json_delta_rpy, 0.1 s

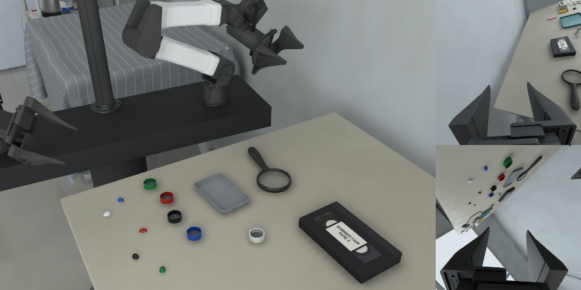R 299 -134 164, 58 79 -19, -52 54 67, 75. L 194 471 226, 77 49 -40, 42 -87 -25, 75. Camera 1247 -135 727, -79 29 -55, 37 93 -4

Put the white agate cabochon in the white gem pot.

{"right": {"position": {"x": 5.9, "y": -9.4, "z": 0.2}, "rotation": {"roll": 0.0, "pitch": 0.0, "yaw": -2.2}}, "left": {"position": {"x": 6.1, "y": -9.3, "z": -2.5}, "rotation": {"roll": 2.0, "pitch": 2.0, "yaw": -3.7}}}
